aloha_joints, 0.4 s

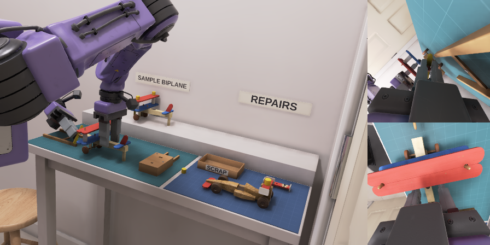R joints 116 0 55 90 -40 -69 -15, 448 52 54, 0 0 -100, 96 29 0, 38. L joints 122 63 17 110 26 -56 101, 406 187 38, 0 -92 -38, 78 24 -57, 10. Torso joints 695. Base. Camera -89 -726 409, 71 64 -29, 69 -72 10
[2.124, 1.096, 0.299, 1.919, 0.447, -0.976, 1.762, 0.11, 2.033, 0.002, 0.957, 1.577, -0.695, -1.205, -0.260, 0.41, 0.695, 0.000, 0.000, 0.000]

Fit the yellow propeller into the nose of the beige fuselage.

[2.125, 1.096, 0.299, 1.919, 0.447, -0.976, 1.762, 0.00, 2.024, -0.003, 0.949, 1.577, -0.708, -1.188, -0.261, 0.41, 0.695, 0.000, 0.000, 0.000]
